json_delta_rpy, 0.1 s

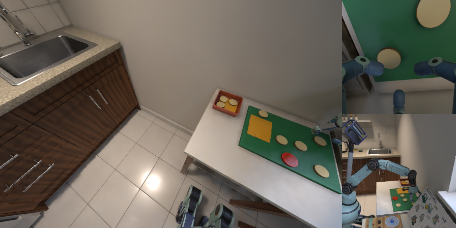R 580 -221 61, 12 -5 -99, 62 79 4, 47, tips 0 -32 133, 27 16 133, -27 16 132. Base. Camera 66 246 514, 49 29 -82, 50 -86 0

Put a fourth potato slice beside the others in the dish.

{"arm": {"position": {"x": 0.2, "y": -4.0, "z": -5.1}, "rotation": {"roll": 0.5, "pitch": 1.6, "yaw": -0.5}}}
